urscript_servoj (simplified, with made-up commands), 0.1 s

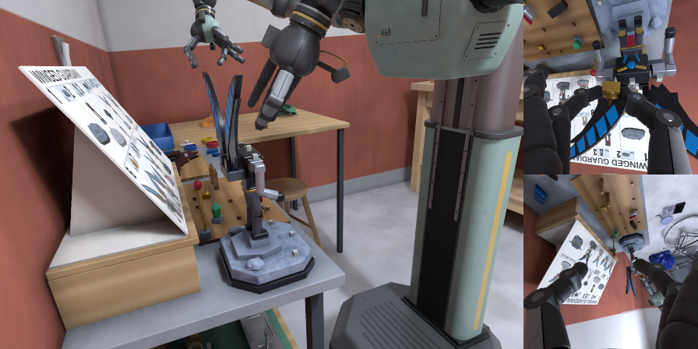R joints 127 73 -109 97 -78 38 -38, 521 -353 345, 18 56 -81, -95 33 2, 56, tips 0 -38 145, 23 101 131, 0 36 147, -23 101 131. L joints 118 44 -110 128 -63 -11 64, 530 127 250, 47 -20 -86, 34 94 -3, 15, tips 0 17 144, 23 -78 146, 0 -16 146, -23 -88 140. Torso joints 748. Base. Camera 706 629 345, -29 -89 -34, -94 34 -8
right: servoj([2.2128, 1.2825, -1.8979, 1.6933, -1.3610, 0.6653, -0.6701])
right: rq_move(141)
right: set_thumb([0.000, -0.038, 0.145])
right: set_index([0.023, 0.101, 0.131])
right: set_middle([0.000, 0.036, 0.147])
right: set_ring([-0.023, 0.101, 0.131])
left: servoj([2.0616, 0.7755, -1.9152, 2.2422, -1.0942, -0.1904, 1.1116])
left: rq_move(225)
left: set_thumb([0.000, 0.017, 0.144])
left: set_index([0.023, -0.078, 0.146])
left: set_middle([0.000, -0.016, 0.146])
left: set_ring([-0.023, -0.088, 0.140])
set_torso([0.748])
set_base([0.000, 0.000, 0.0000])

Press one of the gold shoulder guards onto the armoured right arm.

right: rq_move(140)
right: set_index([0.023, 0.103, 0.129])
right: set_middle([0.000, 0.036, 0.146])
right: set_ring([-0.023, 0.102, 0.129])
left: servoj([2.0802, 0.8044, -1.9216, 2.2280, -1.1638, -0.2005, 1.2214])
left: rq_move(255)
left: set_thumb([0.000, 0.001, 0.137])
left: set_index([0.023, -0.077, 0.145])
left: set_middle([0.000, 0.011, 0.133])
left: set_ring([-0.023, -0.089, 0.140])
set_base([0.000, 0.000, 0.0001])
